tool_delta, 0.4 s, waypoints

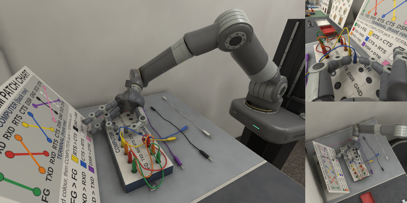R -104 325 410, -16 35 -92, -99 -2 17, 18, tips 0 -23 159, 30 111 168, 0 17 161, -30 106 171. Base. Camera 1213, 1 46 89, 100 -1 0

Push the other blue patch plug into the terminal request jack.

R508452454485479505498t500502500i500510493m500501500r500518487 B500500500
